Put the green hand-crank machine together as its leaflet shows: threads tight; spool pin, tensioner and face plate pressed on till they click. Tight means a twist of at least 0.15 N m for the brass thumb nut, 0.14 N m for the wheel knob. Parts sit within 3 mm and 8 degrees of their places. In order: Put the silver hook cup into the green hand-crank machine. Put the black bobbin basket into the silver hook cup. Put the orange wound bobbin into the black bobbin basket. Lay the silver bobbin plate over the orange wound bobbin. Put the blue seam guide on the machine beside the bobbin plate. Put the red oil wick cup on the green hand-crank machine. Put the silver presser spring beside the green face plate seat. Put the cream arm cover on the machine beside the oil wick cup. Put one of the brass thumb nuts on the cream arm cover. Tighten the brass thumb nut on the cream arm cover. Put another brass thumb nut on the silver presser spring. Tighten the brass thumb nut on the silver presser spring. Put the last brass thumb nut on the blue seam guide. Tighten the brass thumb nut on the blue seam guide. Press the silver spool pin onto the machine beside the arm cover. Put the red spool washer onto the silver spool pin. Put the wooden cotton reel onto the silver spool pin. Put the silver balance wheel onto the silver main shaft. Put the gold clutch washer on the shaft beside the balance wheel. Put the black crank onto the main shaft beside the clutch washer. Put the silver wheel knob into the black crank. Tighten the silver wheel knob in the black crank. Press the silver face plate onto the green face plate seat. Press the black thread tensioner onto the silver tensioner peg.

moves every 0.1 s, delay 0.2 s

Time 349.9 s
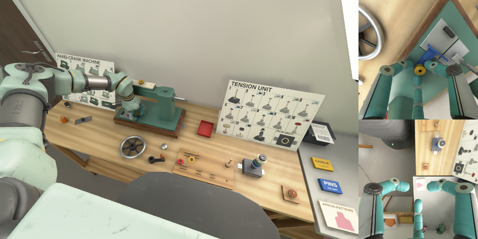C551 R602574272500600500574500568040t500472633i524514633m476514633e639527214 L440653384501599512423493563029t500524646i518490646m481488646e401559328 E516551

L499497501499448493500
L499498500499443492500
L499499499499445492500
L499498500500451492500
L500497501500463494500
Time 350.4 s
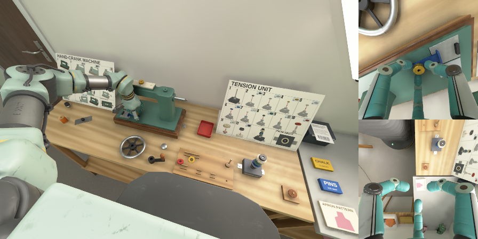C551 R602574272500600500574500568040t500472633i524514633m476514633e639527214 L440653384501599511401499515031t500524646i520488646m480488646e401561328 E516551

L500497501499477496500
hold
hold
hold
hold
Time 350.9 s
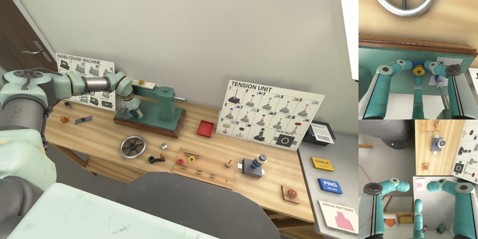C551 R602574272500600500574500568040t500472633i524514633m476514633e639527214 L440653384502599512405506468030t500524646i520488646m480488646e400563327 E516551

Lt500496500i497502500m503502500
hold
Lt500496500i497502500
Lt500496500i497502500m501501500
Lt500501500i497502500m499500500
Li496502500
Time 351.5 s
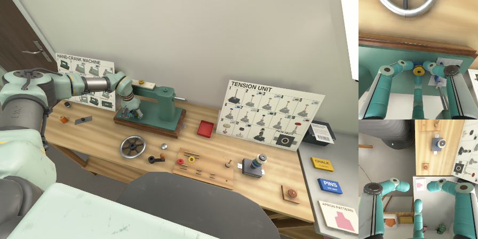C551 R602574272500600500574500568040t500472633i524514633m476514633e639527214 L440653384502599512406506467025t500520646i517490646m482489646e400563327 E516551

Li496502500
Lt500499500i499500500m501501500
Lt500494498i494504496m507504497
Lt500489496i488507493m513508494
Lt500487494i484509491m516509492
Li485509491
L500497501500507501500
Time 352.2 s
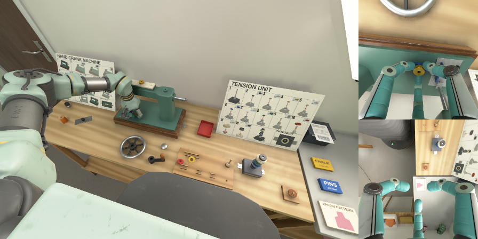C551 R602574272500600500574500568040t500472633i524514633m476514633e639527214 L440653384503599512406506467021t500519646i514492646m483490646e400563327 E516551

L500497501500519503500e505495503
L500497501500531505500
L500497501500539506500
L500496501500536506500
hold
